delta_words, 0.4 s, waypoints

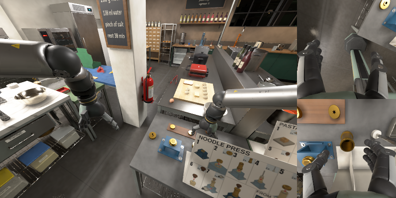R 345 570 375, 0 100 0, 95 0 -33, 91, tips 0 -55 145, 23 53 147, 0 54 147, -23 53 147. L -221 370 293, 0 100 0, 100 0 -8, 126, tips 0 76 145, 23 -74 147, 0 -74 147, -23 -74 147. Base. Camera 715, 0 59 81, 100 0 0

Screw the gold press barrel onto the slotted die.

R right 3 down 2 near 1 ccw 2 open 1t500499500i500500500m500500500r500500500 L away 1 B500500500
